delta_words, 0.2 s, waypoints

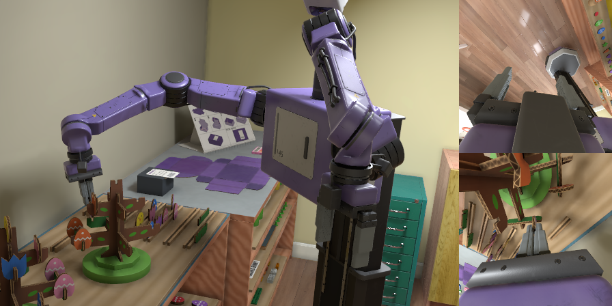R -369 597 1524, 14 99 6, -88 16 -45, 5. L 218 411 897, 0 100 0, -44 0 90, 94. Base. Camera 1560, 2 27 96, 100 -6 0

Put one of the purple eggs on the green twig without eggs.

R down 2 tipaway 0 close 5 L right 0 B500500500
